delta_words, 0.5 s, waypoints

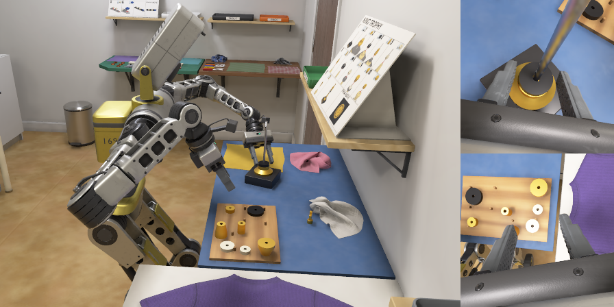R 3 497 952, 48 87 11, 22 0 -98, 55. L 144 668 1441, 23 64 -73, -95 0 -30, 52. Base. Camera 751, 1 41 91, 100 -2 0

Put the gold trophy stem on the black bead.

L up 25 tipaway 0 close 1 B500500500
